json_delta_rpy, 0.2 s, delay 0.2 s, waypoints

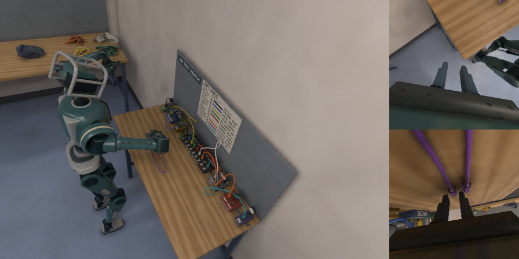R 437 8 28, 12 68 -72, -98 19 1, 22. L 312 416 283, 19 -22 -96, -73 -68 1, 27. Base. Camera -49 -1116 1344, 44 56 -70, 85 -50 13

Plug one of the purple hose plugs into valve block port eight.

{"right": {"position": {"x": 0.5, "y": -0.8, "z": -12.0}, "rotation": {"roll": 0.0, "pitch": -0.7, "yaw": 0.7}}, "left": {"position": {"x": 0.1, "y": 0.0, "z": -0.2}, "rotation": {"roll": -0.1, "pitch": 0.0, "yaw": 0.1}}}
